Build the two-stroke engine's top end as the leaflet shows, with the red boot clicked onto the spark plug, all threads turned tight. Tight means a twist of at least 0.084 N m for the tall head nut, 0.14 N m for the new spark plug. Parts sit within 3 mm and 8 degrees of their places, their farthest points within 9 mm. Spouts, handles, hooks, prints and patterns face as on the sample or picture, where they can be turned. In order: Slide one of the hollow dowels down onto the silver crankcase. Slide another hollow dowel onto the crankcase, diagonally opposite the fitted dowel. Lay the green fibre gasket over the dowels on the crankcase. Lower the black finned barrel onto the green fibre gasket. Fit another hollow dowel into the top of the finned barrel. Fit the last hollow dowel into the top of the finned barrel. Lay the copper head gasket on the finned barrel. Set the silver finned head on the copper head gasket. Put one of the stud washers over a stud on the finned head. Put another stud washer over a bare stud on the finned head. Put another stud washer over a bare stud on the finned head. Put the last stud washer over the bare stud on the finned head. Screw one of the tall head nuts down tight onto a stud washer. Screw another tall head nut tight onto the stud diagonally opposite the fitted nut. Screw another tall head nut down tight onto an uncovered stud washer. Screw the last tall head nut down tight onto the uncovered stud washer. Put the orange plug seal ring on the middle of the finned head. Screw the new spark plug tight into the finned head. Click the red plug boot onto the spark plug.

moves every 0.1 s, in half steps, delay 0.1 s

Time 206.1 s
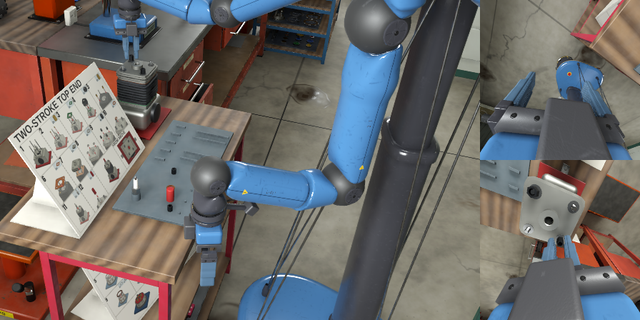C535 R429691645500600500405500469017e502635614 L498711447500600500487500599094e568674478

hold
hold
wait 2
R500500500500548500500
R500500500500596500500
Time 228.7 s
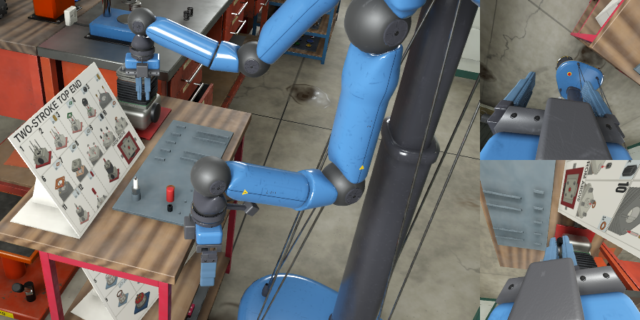C535 R443700603500600499402500482012e522659591 L498711447500600500487500599094e568674478

R449438572502426502500
R449444572500424500500
R449460572500432500500
R453480567500442502500
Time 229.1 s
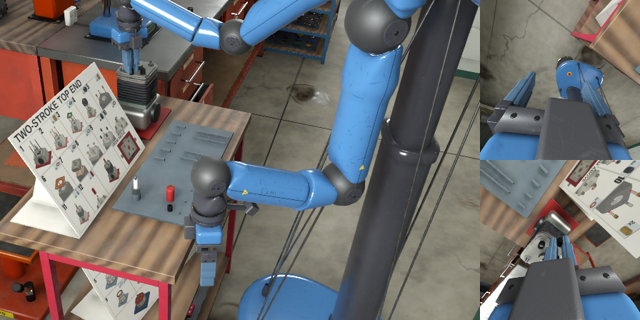C535 R432687619501600500426500433012e509648599 L498711447500600500487500599094e568674478

R465496552500456502500
R477506533500470500500
R490506515502486500500
hold
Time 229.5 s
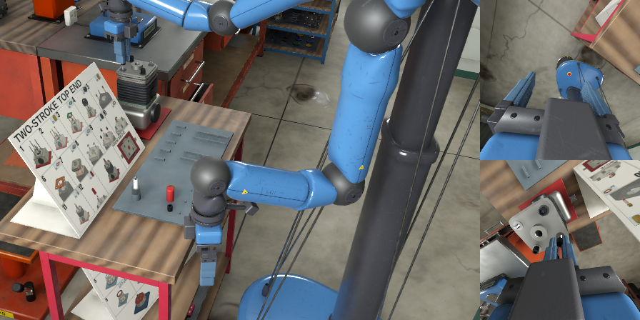C535 R425687629501600500448500415012e501637606 L498711447500600500487500599094e568674478

R500500498500500502500
hold
hold
R500502500
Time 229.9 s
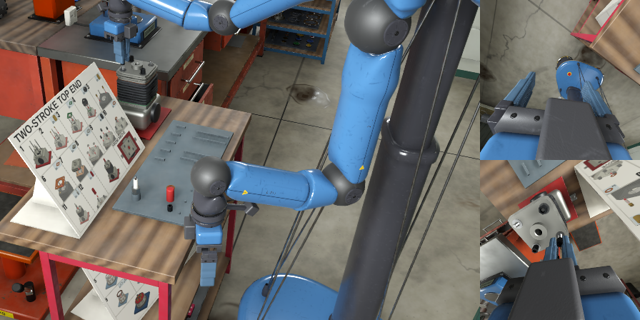C535 R425687629500600500448500414012e501637606 L498711447500600500487500599094e568674478

R500506500
R500510500
R502512498
R502510498
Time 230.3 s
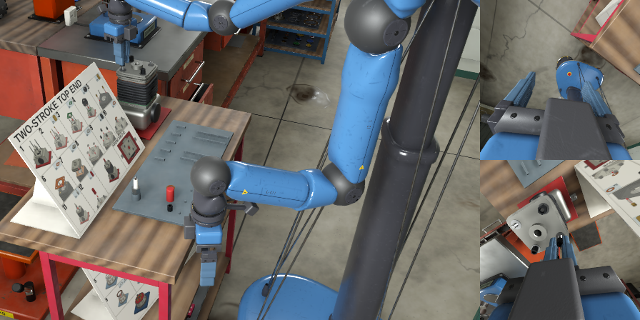C535 R425689629500600500448500414012e501637606 L498711447500600500487500599094e568674478

R500510500
hold
hold
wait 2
R500500500498550500500
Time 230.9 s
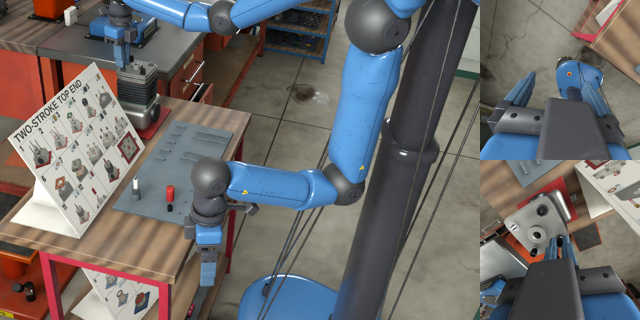C535 R425690629500600500448500414012e501637606 L498711447500600500487500599094e568674478

R500500500498600500500
R500502500500616500500
R500502500500616500500
R500502500500618500500
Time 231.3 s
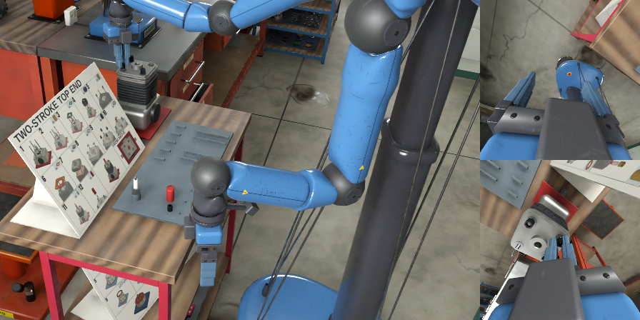C535 R425690629500600499409500458012e501637606 L498711447500600500487500599094e568674478

R500502500500618498500
R500502500500618498500
R500502500500618500500
R500500500500618500500
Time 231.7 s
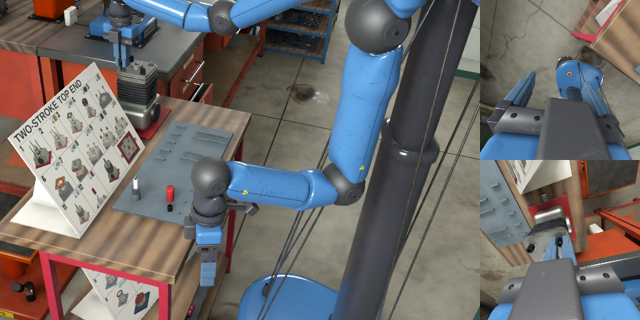C535 R425691629500600500410500544012e501637606 L498711447500600500487500599094e568674478

R500500500500618500500
R500500500498618500500
R500500500498618500500
R500500500500618498500
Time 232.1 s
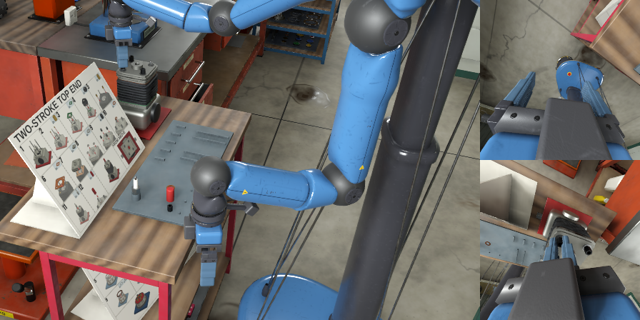C535 R425691629499600500479500598012e501637606 L498711447500600500487500599094e568674478

R500500500500618498500
R500500500500618500500
R500500500500618500500
R500500500498618500500
